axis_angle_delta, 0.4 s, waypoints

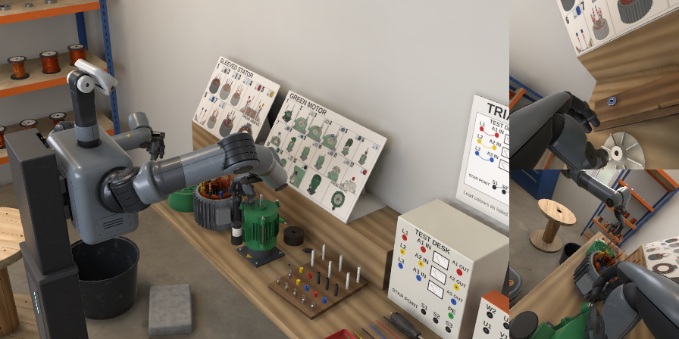R 518 -49 183, 0 -1 -100, -10 100 -1, 5, tips 17 31 108, 25 61 110, 6 44 73, -13 40 65. L 452 506 119, 0 0 -100, -70 -72 1, 36, tips 17 -20 123, 26 -73 125, 6 -73 125, -13 -40 67. Base. Camera -402 -1595 1292, 46 74 -48, 85 -53 0

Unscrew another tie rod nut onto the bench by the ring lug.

right position: 0.2 -0.2 0.0; rotation: 0.00 -0.01 -1.00 46.3; gripper: 0.6; thumb: 0.0 0.0 0.0; index: 0.0 0.0 0.0; middle: 0.0 -0.1 0.2; ring: 0.0 0.0 0.1
left position: 0.1 0.0 0.0; rotation: 0.50 -0.34 -0.80 0.1; gripper: 3.7; thumb: 0.0 0.0 0.0; index: 0.0 0.1 0.0; middle: 0.0 0.0 0.0; ring: 0.0 0.0 0.0
base: 0.0 0.0 0.0
